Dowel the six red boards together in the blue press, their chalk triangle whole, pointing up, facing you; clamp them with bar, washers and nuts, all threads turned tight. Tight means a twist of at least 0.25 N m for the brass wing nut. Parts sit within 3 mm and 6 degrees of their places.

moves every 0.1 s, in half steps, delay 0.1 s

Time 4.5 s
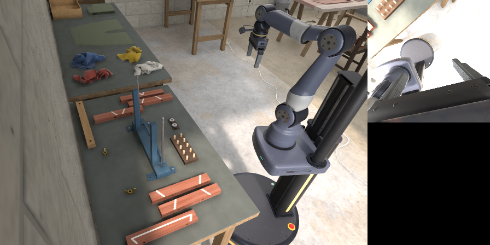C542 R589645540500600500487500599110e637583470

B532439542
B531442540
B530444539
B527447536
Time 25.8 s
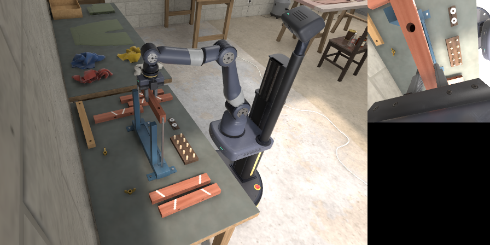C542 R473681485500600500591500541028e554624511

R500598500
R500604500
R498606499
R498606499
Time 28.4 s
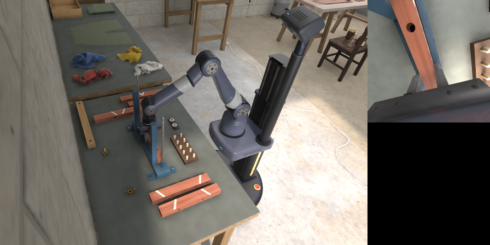C542 R470744483500600500591500541028e536635505

hold
hold
R502498501
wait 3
R500500500500500500510
R500500500500500500508
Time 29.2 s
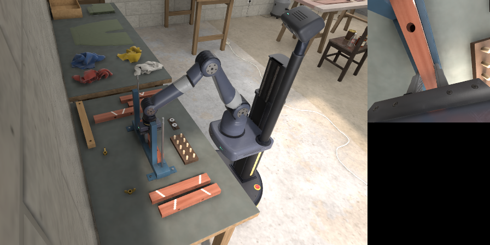C542 R470744483500600500591500541031e536635505

hold
hold
R501496503
R501490503
R502482501
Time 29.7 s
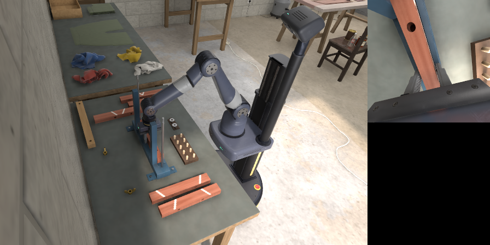C542 R470744483500600500591500541036e536635505

R502470501
R502458501
R502448501499500502500
R505450503499494502500
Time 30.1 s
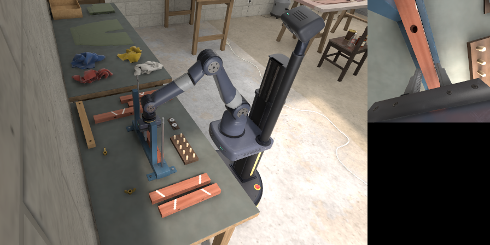C542 R470737483500600500591500541036e540632507

R512464510498482503500
R523484515496466507500
R535494513495452511500
R547502505498440513500
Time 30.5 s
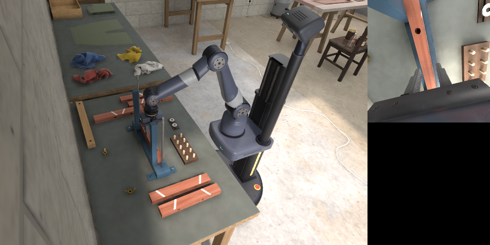C542 R473730485496600497582505557036e547627510

R560508492502430516500
R572510481503422517500
R580512473505418518500
R586516468507412519500
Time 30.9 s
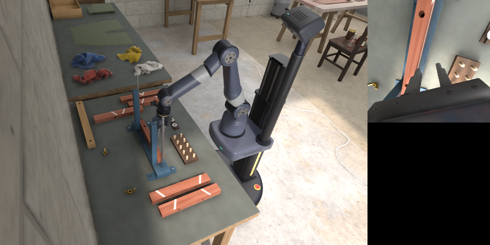C542 R486732483486599494541511591036e560622511

R589518463507412522500
R586518463507414522500
R582518465507416522500
R569520471506428520500
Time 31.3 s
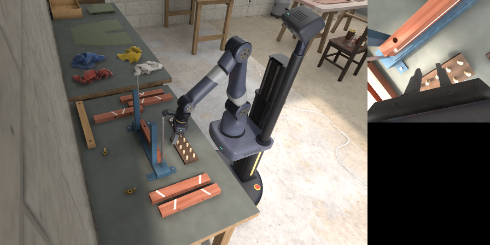C542 R505736475476596487475507597036e572618513

R549524480505448515500
R529524488502468508500
R512522496501486503500
R503516499
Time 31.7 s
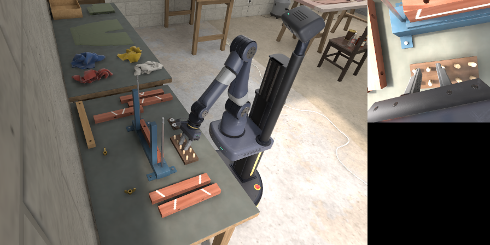C542 R515741471472594481444500583036e573618512

hold
R501502503
hold
hold
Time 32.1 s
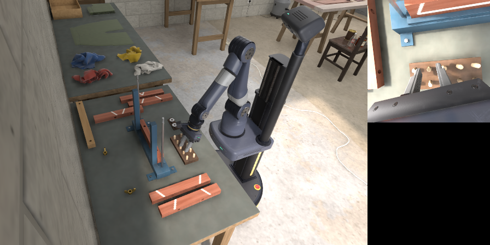C542 R515743471472594481443500582036e572619511

R500504500500498500500
R501512498
R501522498500498500500
R501528498
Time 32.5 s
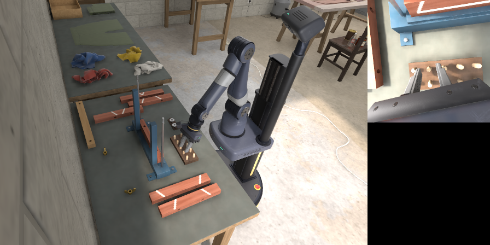C542 R515744470472594480443500582036e570619510

R503526499
R502518501
hold
hold
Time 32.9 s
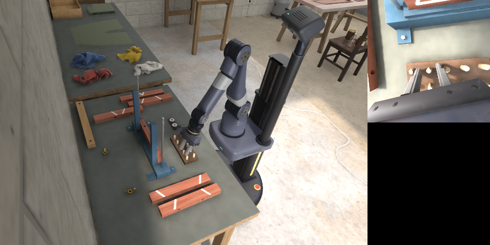C542 R515749470472594480442500582036e566621507

hold
R500500500500500500464
hold
hold
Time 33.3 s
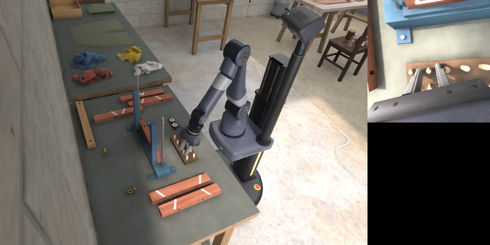C542 R515750470472594481442500582023e566621507

hold
hold
hold
R501496503
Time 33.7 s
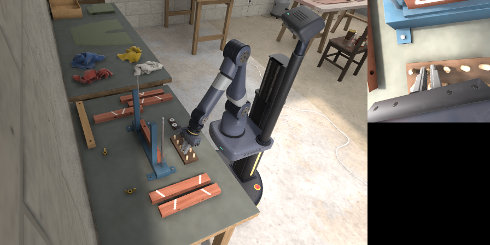C542 R515750470472594481442500582011e566621507

R501492503
R501484503
R500472500
R489460498
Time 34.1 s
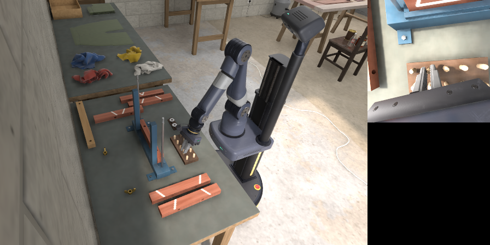C542 R515746470472594480442500582011e570620509

R473452494500502500500
R447448487500504500500
R419442478500508500500
R400442473499510502500
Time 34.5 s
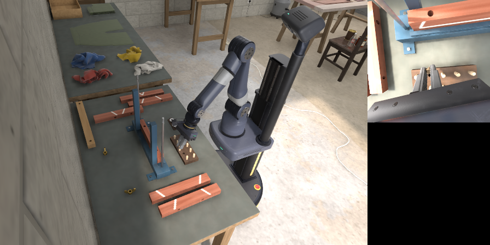C542 R504735467472594481445500583011e571619511

R394446472499510502500
R399456472499508502500
R414474475500508500500
R441494481
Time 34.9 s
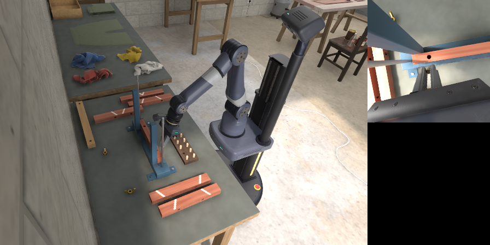C542 R483726461471594483450500587011e561622507

R472508491
R496512499
hold
hold
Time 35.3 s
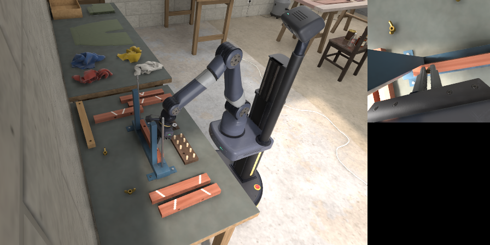C542 R480728460470594483451500587011e558624505

hold
R502500501
R502504501
R502508501
R502510501
R502510501
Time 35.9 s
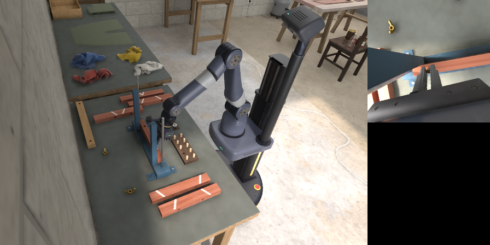C542 R480729460470594483451500587011e557624505

R502512501
R500510500
R500510500
R499510502
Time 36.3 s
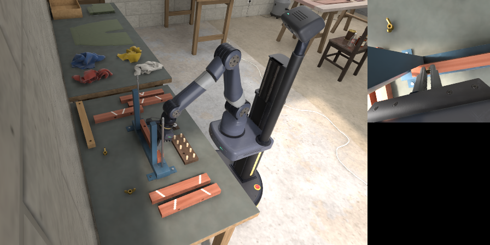C542 R480732459470594483451500587011e556625504

R499510502
R500510500
R500510500
R500506500
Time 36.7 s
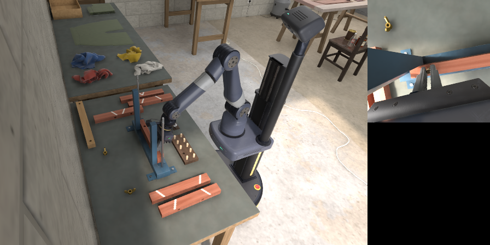C542 R480734459470594483451500587011e555625503

hold
hold
R501502503500500500517
hold
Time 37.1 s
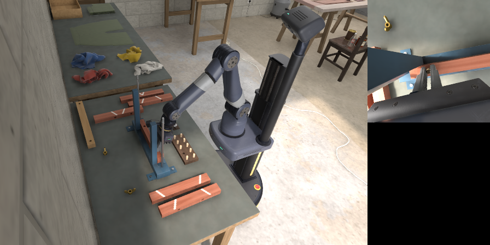C542 R480735459470594483451500587016e555625503

hold
hold
R500494500
R500486500
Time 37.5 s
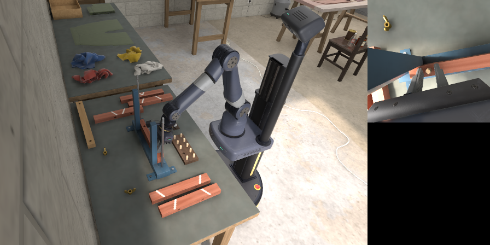C542 R480735459470594483451500587028e555626503

R502472504
R503456507
R516464527500506500500
R535494563497512501500
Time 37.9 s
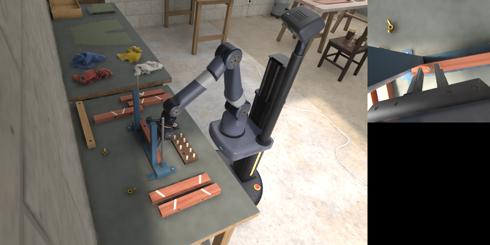C542 R481728462470594484452500588028e559623506

R553522594498516499500
R561536604500518500500
R564544604501518498500
R561546600501518498500
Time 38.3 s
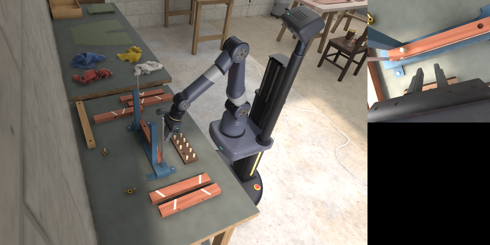C542 R493735483468594487464501593028e568619514

R554544586503516499500
R546546566502514501500
R529544540
R511542519500504500500
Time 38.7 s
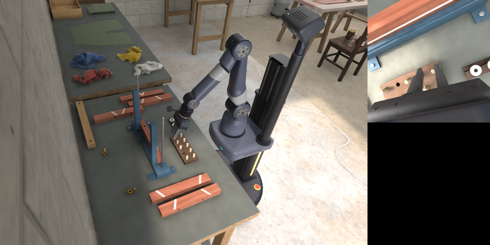C542 R502744497467594490473501596028e568619517

R503532507
R502520501
R500510500
hold
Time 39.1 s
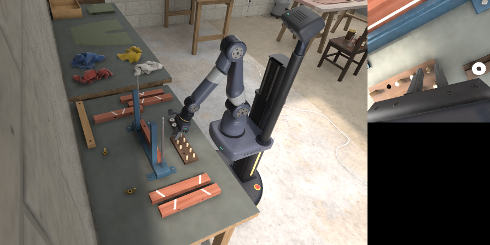C542 R503750498467594490473500596028e563620516

hold
hold
R500500500500500500472
hold
hold
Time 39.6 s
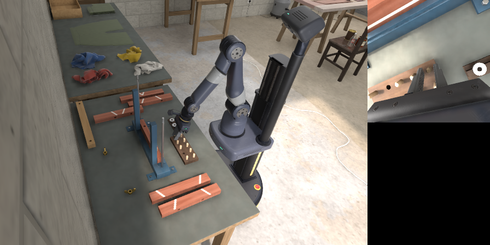C542 R503750498467594490473500596016e563621515

hold
hold
hold
R502496501
R502490501
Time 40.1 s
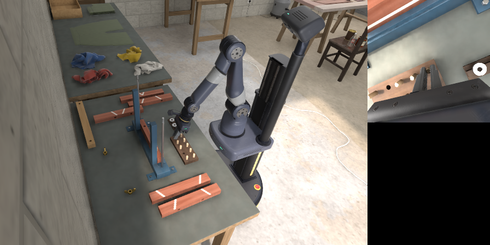C542 R503749498467594491473500596011e563620516

R500478500
R500462500
R483452503500502500500
R452450507501504498500
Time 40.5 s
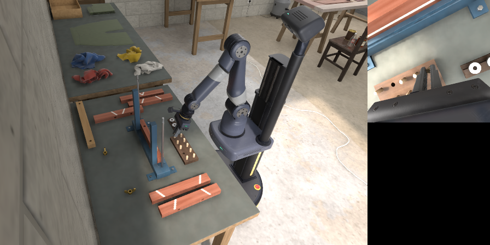C542 R501742498467594491474500597011e570619518

R420450510501508498500
R399448513502510501500
R386446517501510503500
R385452518501510503500
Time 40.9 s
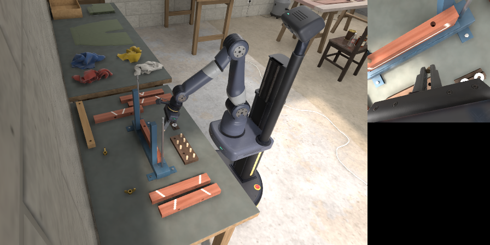C542 R481731500467594493480500598011e564620518

R389462516501510503500
R407480514500508500500
R436496511
R471510505500502500500
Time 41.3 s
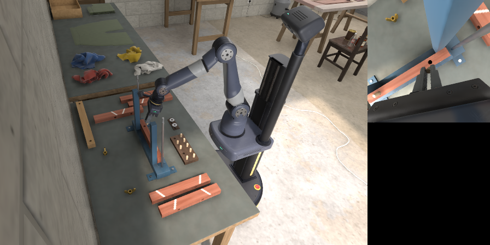C542 R461726503467594495485500599011e552624517

R494512501
hold
hold
hold
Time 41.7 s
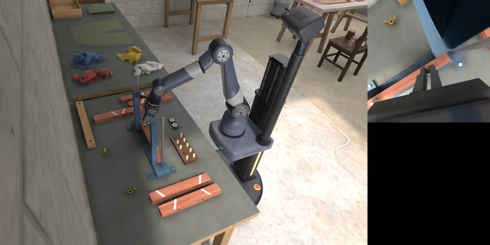C542 R460728503466594495486500599011e550625517

hold
R502500501
R500504500
R500506500
R500508500
R500510500
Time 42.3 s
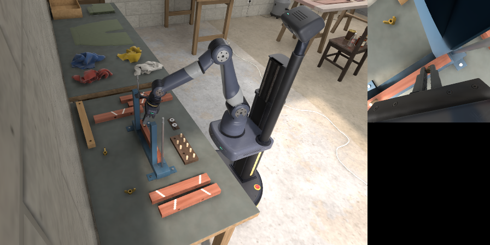C542 R460729503466594495486500599011e550626517

R500512500
R500510500
R502510501
R502510501
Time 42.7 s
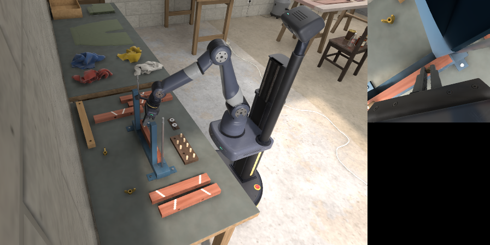C542 R460732503466594495486500599011e548626517

R500510500
R500510500
R500510500
R500508500
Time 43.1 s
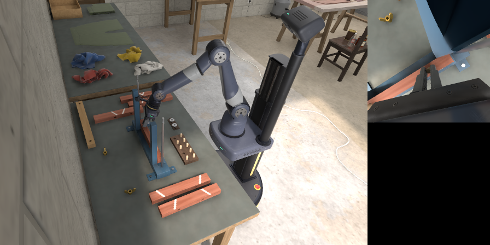C542 R460734503466594495486500599011e547627516

R500504500
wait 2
R500502500500500500540
R500500500500500500540
R500500500500500500540
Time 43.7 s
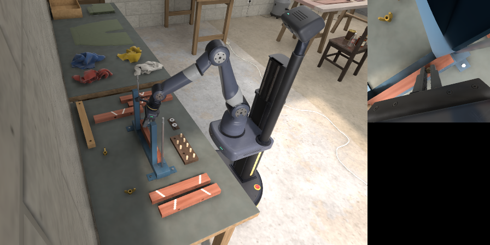C542 R460735503466594496486500599017e546627516

R502498501500500500538
hold
hold
R502492501
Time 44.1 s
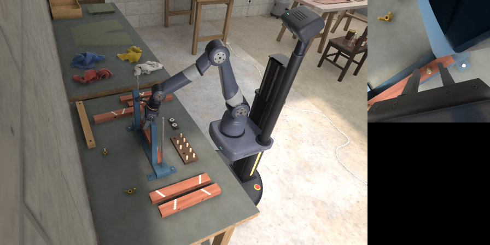C542 R460735503466594496486500599053e547627516

R502482501
R504464498
R511452490498498499500
R537466462502496494500
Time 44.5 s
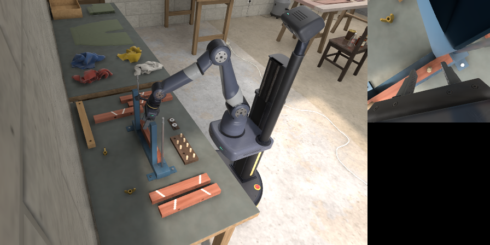C542 R460729503466594495486500599059e551625517

R565488430503492488500
R581504409504490486500
R583510406503490488500
R582514403502488487500
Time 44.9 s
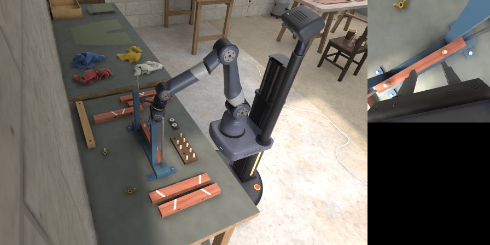C542 R474727487474597496480499598059e558623511

R583516402503488485500
R581518398502488487500
R578518398502488487500
R575518393502488487500
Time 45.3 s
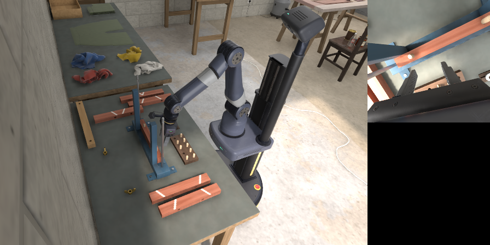C542 R492731465484599496471499596059e560623504

R566518392503490488500
R557520384502490487500
R543522383500490488500
R534524382500492488500
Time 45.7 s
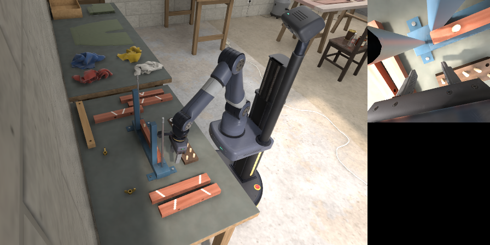C542 R506735441493600498464499593059e558628490

R527526389501494491500
R521532413500494493500
R513536444502496494500
R504532472
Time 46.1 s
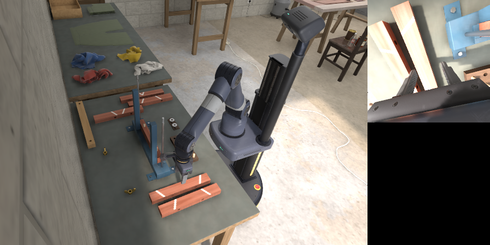C542 R511741420499600500459500591059e555637476

R500524493
hold
R501502503
hold
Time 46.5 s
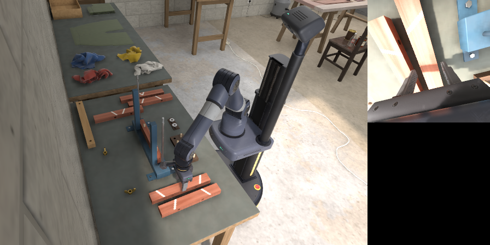C542 R512746417500600500459500591059e554639475

hold
R501502503
R501508503
R499518502
R499526502
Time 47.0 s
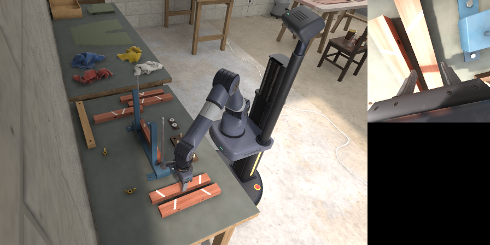C542 R512747418500600500459500591059e553640474

R501530503
R501530503
R502524501
R502514501
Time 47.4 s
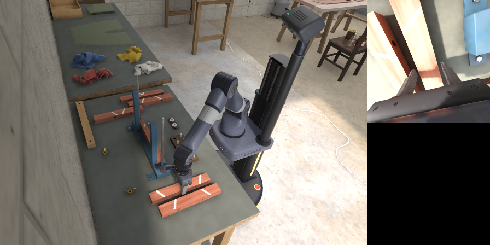C542 R511754418500600500459500591059e551642472

R501506503
hold
hold
hold
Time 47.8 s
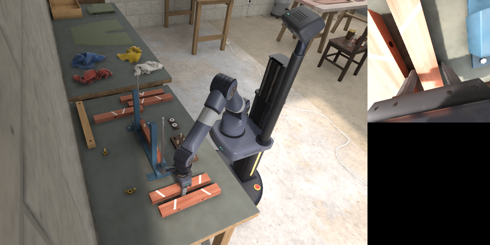C542 R512756418500600500459500591059e551643471

hold
R502498501500500500460
R502498501500500500460
R499498502500500500460
R499498502500500500460
R501498503500500500490
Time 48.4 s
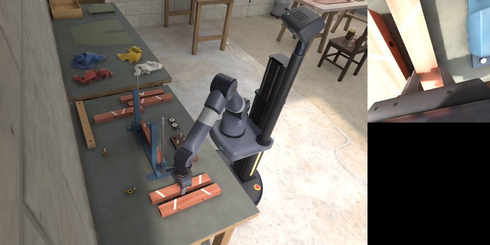C542 R511755417500600500459500591045e551643471

R501498503500500500490
R501498503500500500490
R501492503
R501482503
R502466501
R499450502497500501500
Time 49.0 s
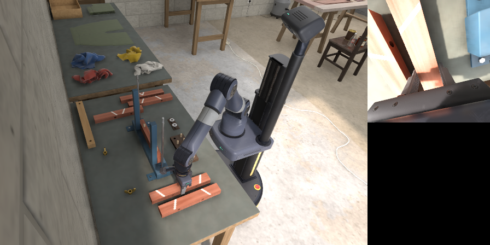C542 R512753418500600501459500591044e552641472

R493428500491506506500
R485408497483514511500
R478394497477522514500
R471382497469526518500
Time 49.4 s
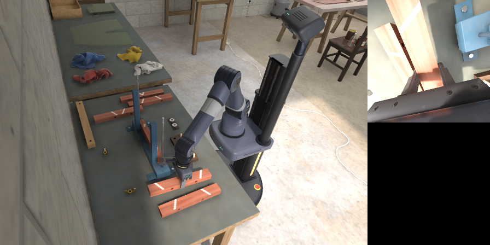C542 R509737417494600492466506594044e558632482

R467376500465528520500
R464370500462528521500
R463372505461528520500
R462370506460528521500
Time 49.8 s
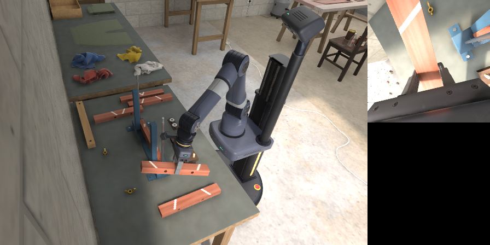C542 R501710416476592469483527595044e567623497

R460370510460528521500
R457368515457528522500
R451370523454528523500
R448378533454528523500
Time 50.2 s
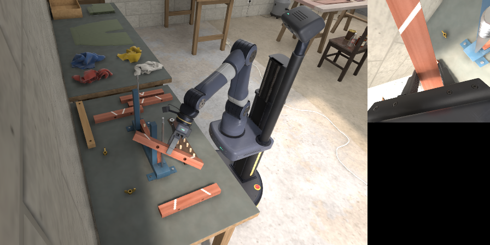C542 R492682418454574450496554584044e577618510

R442386545454532523500
R435400563452534521500
R430434581455534518500
R427460600456534519500
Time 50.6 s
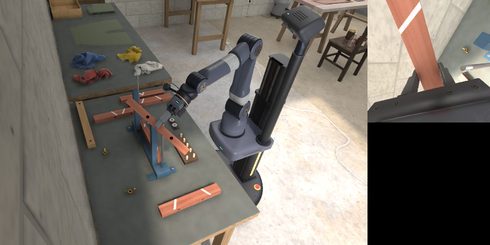C542 R479659429431546443504580560044e583617518

R431488613459534516500
R439508618461532513500
R450526620462526511500
R461536622462524511500
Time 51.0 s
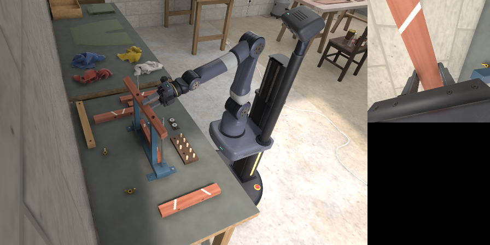C542 R465658453415521452505595532044e585616521

R476542613464518508500
R488544599468512508500
R500546574475506505500
R505540547483504503500
